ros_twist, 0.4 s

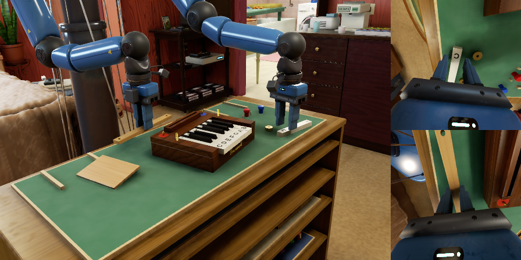R 427 49 68, 0 0 -100, 87 50 0, 21. L 598 428 47, 0 0 -100, -98 -18 0, 37. Base. Camera 1330 -205 423, -84 39 -38, 44 90 -5

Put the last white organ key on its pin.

right_twist: {linear: {x: 0.000, y: 0.000, z: 0.000}, angular: {x: 0.00, y: 0.00, z: 0.00}}
right_gripper: {position: 0.000}
left_twist: {linear: {x: -0.001, y: 0.001, z: -0.028}, angular: {x: 0.00, y: 0.00, z: 0.00}}
left_gripper: {position: 0.037}
cmd_vel: {linear: {x: 0.000, y: 0.000}, angular: {z: 0.000}}
